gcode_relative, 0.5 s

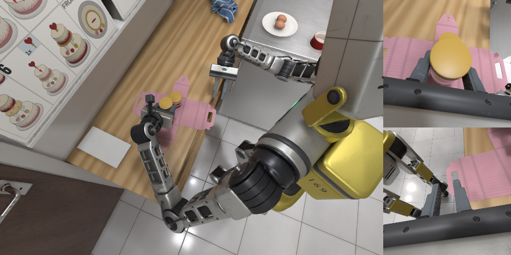R 350 -18 85, -46 68 -57, 83 56 0, 23. L 453 174 96, 40 -71 -57, -87 -49 -1, 49. Base. Camera 120 349 752, 28 -26 -93, -68 -73 0

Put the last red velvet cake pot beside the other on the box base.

T2 G91 G1 X-4.3 Y-11.1 Z-3.9 A0.0 B-0.2 C-0.4 S45.6
